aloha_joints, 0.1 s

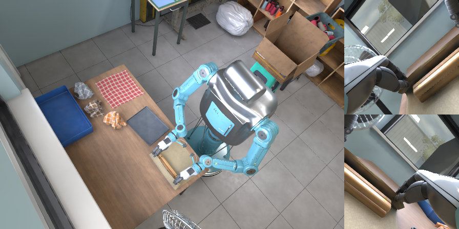R joints 25 19 -51 104 -44 -58 70, 558 -86 50, 64 -1 -77, 77 -1 64, 0, tips 16 40 126, 21 53 126, 4 47 125. L joints 18 20 -40 107 -40 -48 63, 561 125 50, 64 -1 -77, -77 1 -64, 0, tips 16 -39 125, 21 -51 126, 8 -47 125. Torso joints 255. Base. Camera 948 261 1505, -39 -31 -87, -78 61 13
[0.321, 0.349, -0.690, 1.869, -0.703, -0.839, 1.092, 0.00, 0.016, -0.039, 0.125, 0.021, -0.051, 0.126, 0.008, -0.047, 0.125, 0.444, 0.324, -0.892, 1.820, -0.768, -1.020, 1.225, 0.00, 0.016, 0.040, 0.126, 0.021, 0.053, 0.126, 0.004, 0.047, 0.125, 0.255, 0.000, 0.000, 0.000]

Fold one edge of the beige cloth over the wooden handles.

[0.308, 0.355, -0.689, 1.893, -0.704, -0.848, 1.087, 0.01, 0.018, -0.066, 0.112, 0.019, -0.030, 0.116, 0.005, -0.038, 0.121, 0.431, 0.332, -0.892, 1.842, -0.772, -1.029, 1.219, 0.00, 0.019, 0.072, 0.112, 0.019, 0.032, 0.116, 0.005, 0.040, 0.120, 0.255, 0.000, 0.000, 0.000]
